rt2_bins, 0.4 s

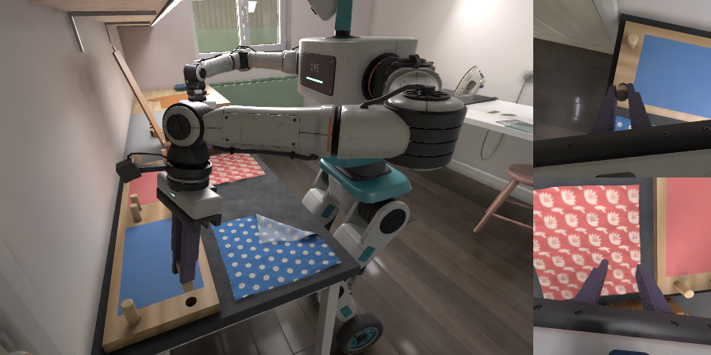R 477 -261 95, 8 10 -99, 98 -16 6, 50. L 570 357 108, 22 10 -97, 41 -91 0, 18. Base. Camera 523 722 475, -26 -84 -49, -95 31 -3

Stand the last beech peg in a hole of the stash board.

0 88 80 111 112 141 167 155 128 129 111 127 129 130 226 128 128 128
